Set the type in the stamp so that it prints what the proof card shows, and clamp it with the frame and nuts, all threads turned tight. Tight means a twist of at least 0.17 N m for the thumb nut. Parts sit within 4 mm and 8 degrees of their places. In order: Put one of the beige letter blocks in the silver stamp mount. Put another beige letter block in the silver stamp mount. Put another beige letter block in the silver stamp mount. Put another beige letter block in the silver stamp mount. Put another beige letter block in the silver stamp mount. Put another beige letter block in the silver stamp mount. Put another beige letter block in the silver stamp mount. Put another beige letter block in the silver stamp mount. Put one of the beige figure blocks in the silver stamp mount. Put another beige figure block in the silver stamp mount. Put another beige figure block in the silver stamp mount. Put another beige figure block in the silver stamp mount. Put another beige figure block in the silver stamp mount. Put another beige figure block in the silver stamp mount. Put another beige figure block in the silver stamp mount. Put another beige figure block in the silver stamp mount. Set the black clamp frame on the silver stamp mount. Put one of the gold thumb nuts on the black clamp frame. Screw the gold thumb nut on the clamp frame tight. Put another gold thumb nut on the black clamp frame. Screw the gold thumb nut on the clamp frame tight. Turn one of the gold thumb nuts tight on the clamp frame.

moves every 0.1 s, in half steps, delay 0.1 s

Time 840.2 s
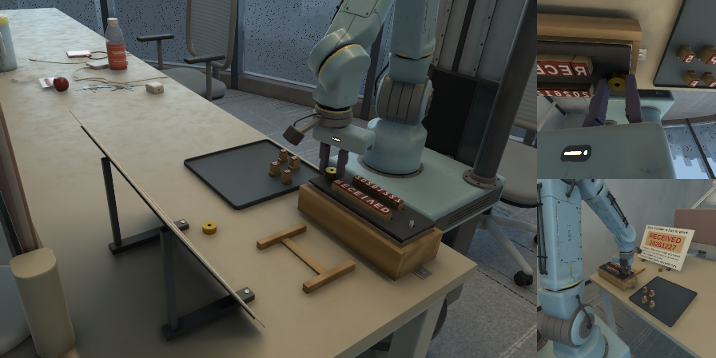C529 R528600432500600500428500569024e565491475

R501504501501530501500
R501504501501528501500
R501504501500526500500
R501504501501526501500
R501504501501526501500
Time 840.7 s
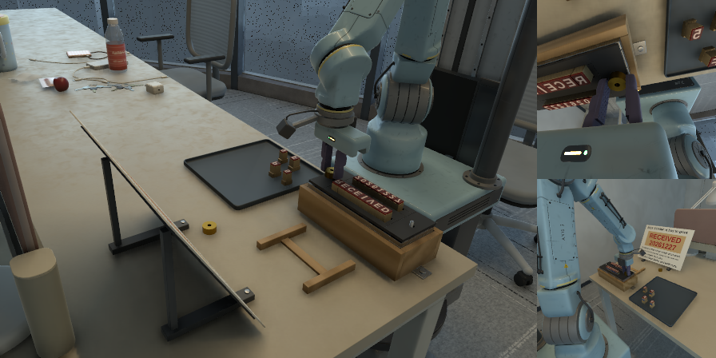C529 R529600433500600500449500586024e574492469

R501504501501530501500
R503504503501540501500
R504504501501548501500e569532433
R504504501501550501500e573542426
R504504501501550501500e572552422
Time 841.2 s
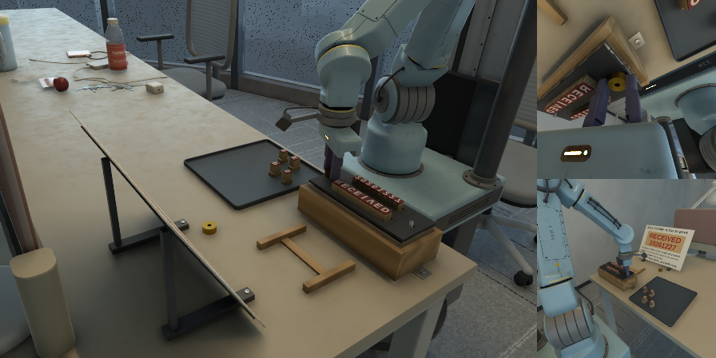C529 R530601433501600499486501599024e589498455

R503504500501552501500e571564416
R503504500501552501500e568578411
R501504499501536501500e547560437
hold
hold
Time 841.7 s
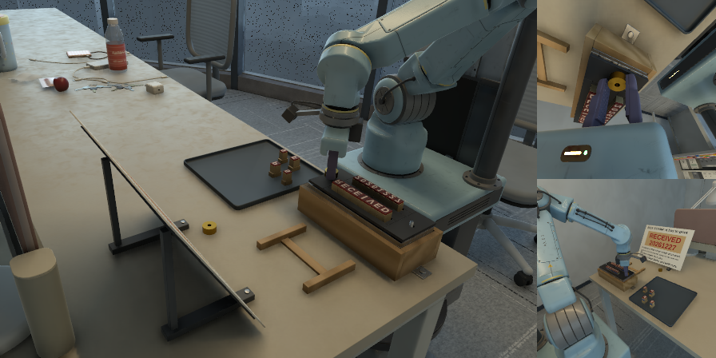C529 R531600433500600499521501598024e603512440

R499504501500500500510
R499504501500500500506
hold
hold
R500500500
R500500503e505506491
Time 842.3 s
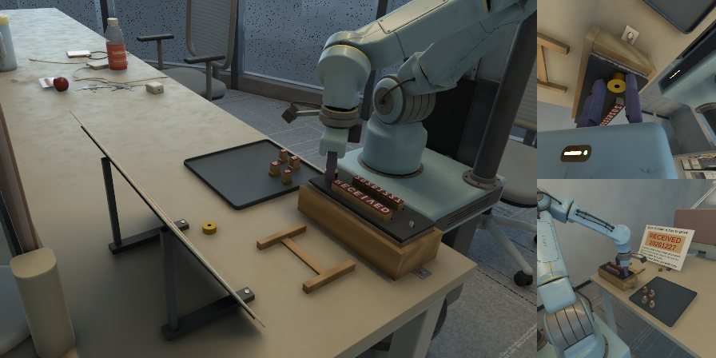C529 R531601433500600499522501598030e603512439

R500500506500498500500e507510490
R500500506500480500500
R494500503501456499500
R490500502501428499500
R489500498500404500500
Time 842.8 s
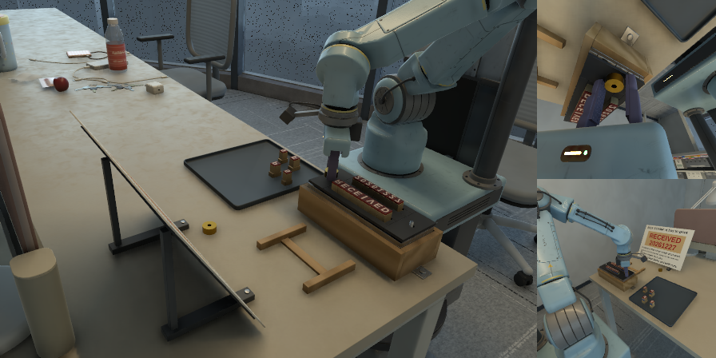C529 R530601434500600500499500600030e599509442

R488500495499390499500
R487500491499390499500
R488500489499390499500
R491498489500388500500
R495498487500388500500
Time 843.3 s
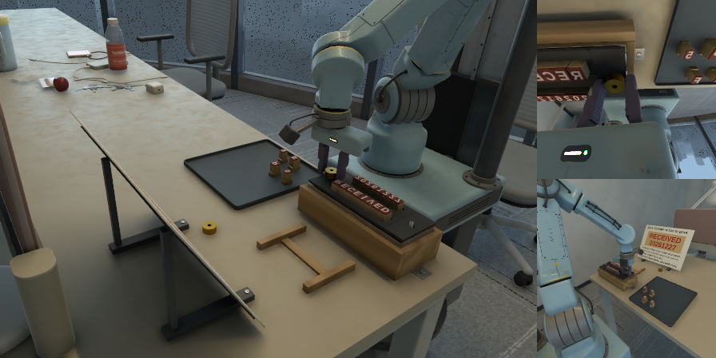C529 R527601432500600500413500550030e585498455

R499500486499390499500
R499500486499388499500
R502500486499388499500
R507500487501390499500
R508500488501388499500
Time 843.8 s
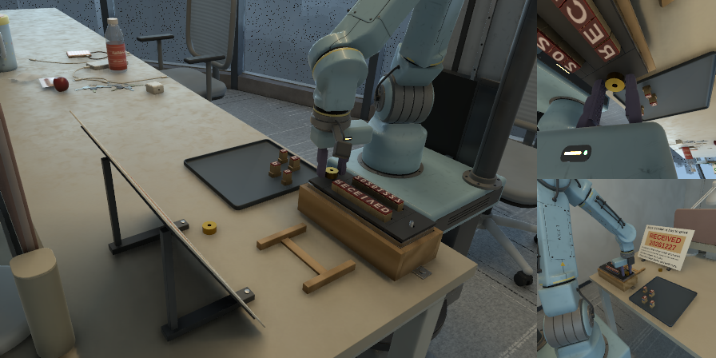C529 R527601428500600500414500449030e576494462

R511500491499388499500
R512500492499388499500
R514500497500388500500
R514500499500390500500
R514500502500388500500
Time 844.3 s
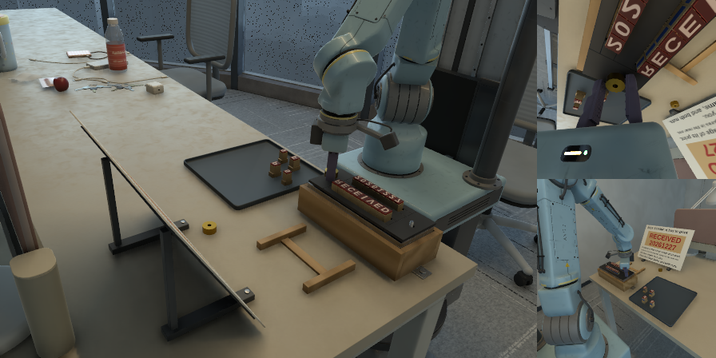C529 R530601427500600500503500400030e571492468

R514500505501390499500
R512500508500390497500
R510500509499388499500
R508500512499392499500
R506500514500392500500
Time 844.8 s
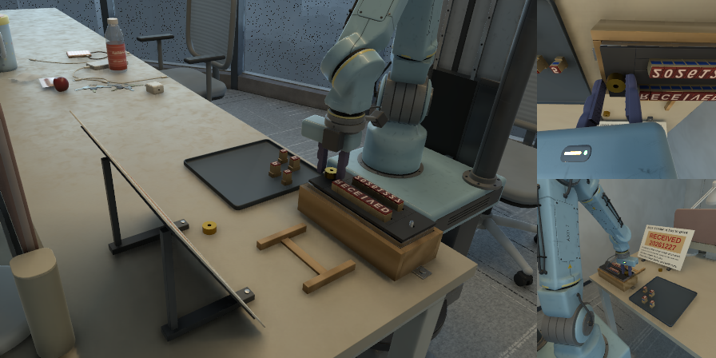C529 R534601428500600500588500453030e567491474

R502500513500394500500
R499500513499396499500e496496513
R496500513499398499500
R495500512500398500500
R492500512500398500500
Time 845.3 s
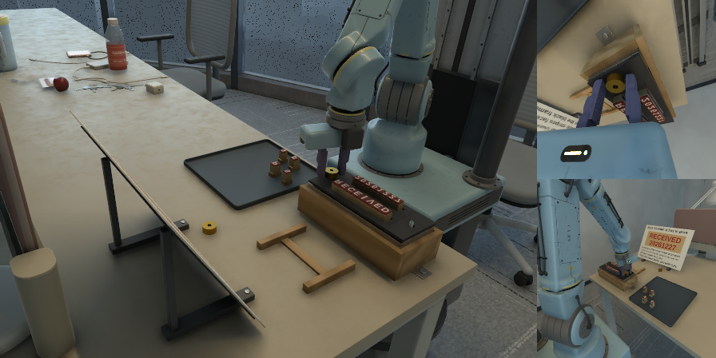C529 R534601432500600500588500548030e565490477

R492498509499398499500
R489498506499398499500
R487500505499398499500
R487502502499400499500
R487500499499398499500
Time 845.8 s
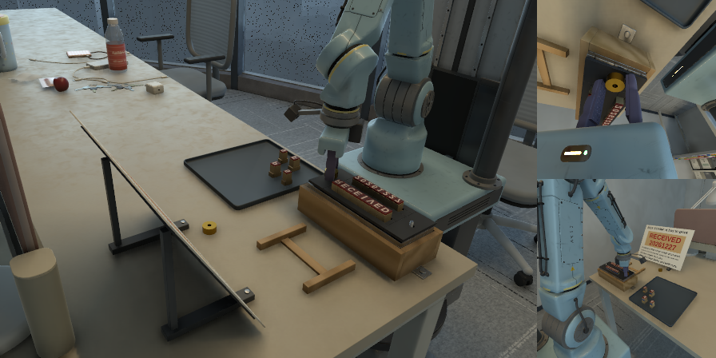C529 R531601434500600500509500600030e561490480

R487500496500400500500
R490500496500418500500
R496500496499444499500
R498500496499460499500
R498500496500476500500
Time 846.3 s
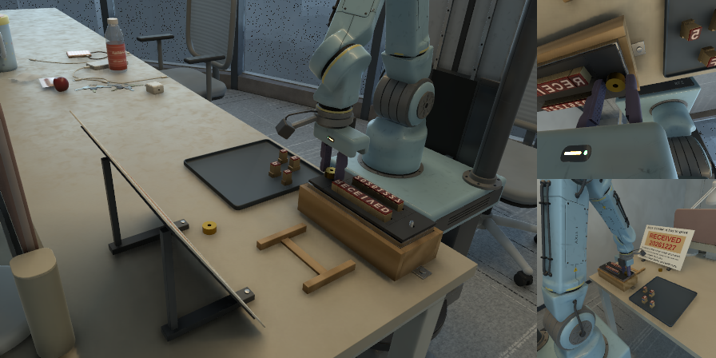C529 R529601433500600500439500580030e557491481

hold
R500500500500498500500
hold
hold
R500500500500502500491
hold
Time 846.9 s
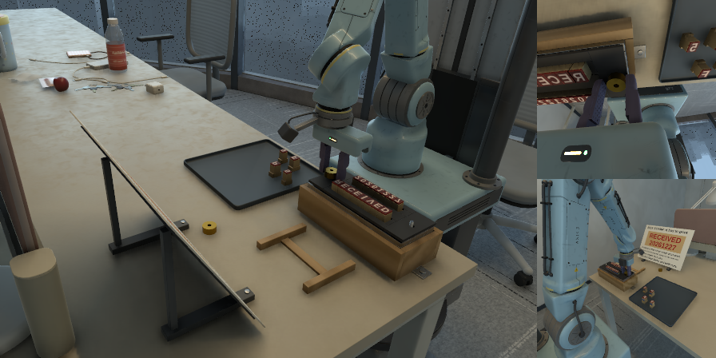C529 R528601433500600500433500575030e557491481

R500500500500500500500
R499500501500500500494
hold
hold
hold
R501500501500518500500
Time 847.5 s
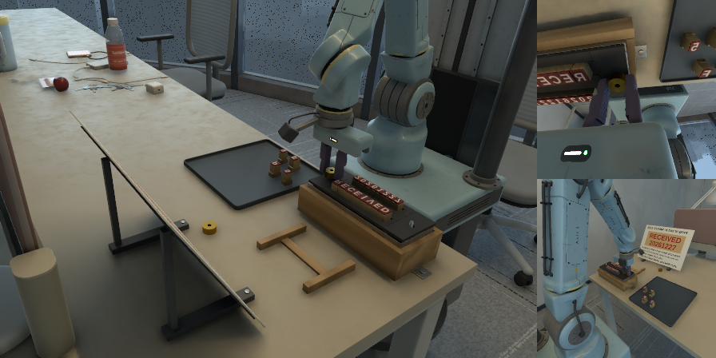C529 R528601433500600500434500575023e557491481

R506500503500544500500
R507500504501570501500
R509500502501590501500
R510500501500598500500
R510500501500602500500
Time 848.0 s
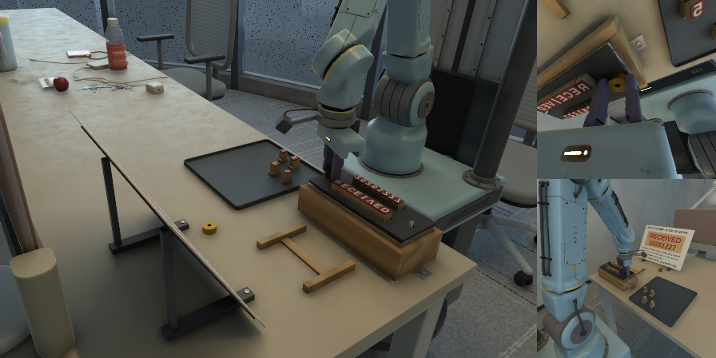C529 R530601433500600500486500599023e560490480

R510500498501602501500
R508500497501602501500
R508500494500602500500
R507500493500602500500
R507500493501602501500
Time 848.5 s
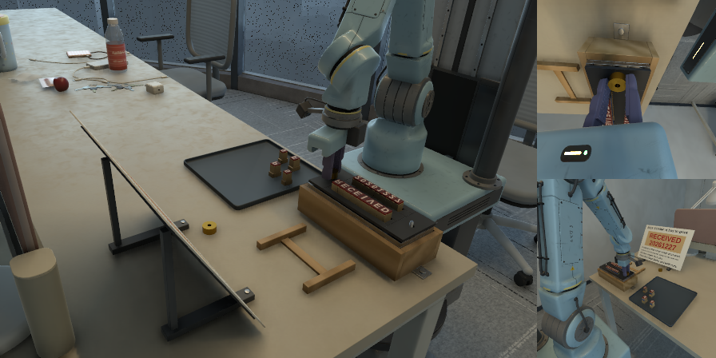C529 R533601432500600499573500568023e564490478

R504500493501602501500
R502500491500602500500
R500500492500604500500
R498500490500606500500
R495502490503608500500
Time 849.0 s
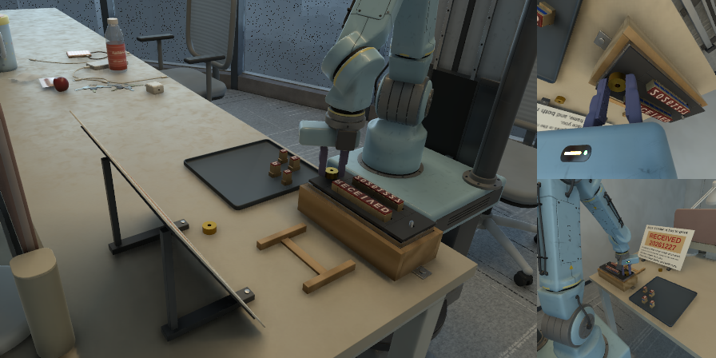C529 R533601429500600499595500467023e566491475

R494502492503606500500
R493502493500608500500
R491502495500612500500
R490502496501612501500
R490502499501612501500
